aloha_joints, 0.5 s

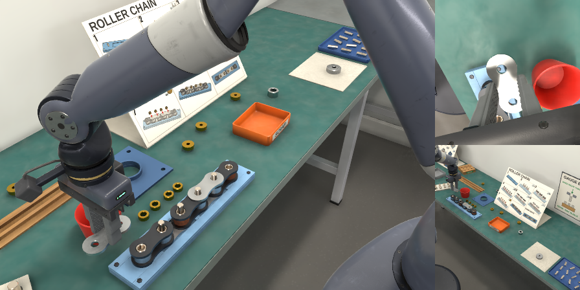R joints -44 48 76 0 56 115, 427 359 86, -1 0 -100, 95 33 -1, 28. Torso joints 505. Base. Camera -38 472 593, 65 -46 -61, -58 -82 0
[-0.772, 0.846, 1.322, 0.004, 0.982, 2.009, 0.26, 0.505, 0.000, 0.000, 0.000]

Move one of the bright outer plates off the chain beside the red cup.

[-0.838, 1.051, 1.153, 0.010, 0.940, 2.073, 0.17, 0.505, 0.000, 0.000, 0.000]
